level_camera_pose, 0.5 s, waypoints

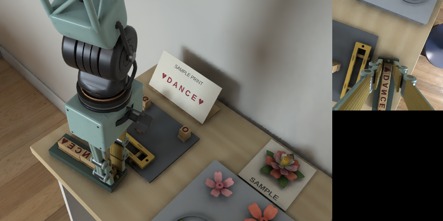R -73 679 414, 0 100 0, -52 0 -85, 29. Camera 727, 5 76 65, 100 -7 0
R482670354500600500448500415029

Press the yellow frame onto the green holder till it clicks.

R482666354500600500448500415032
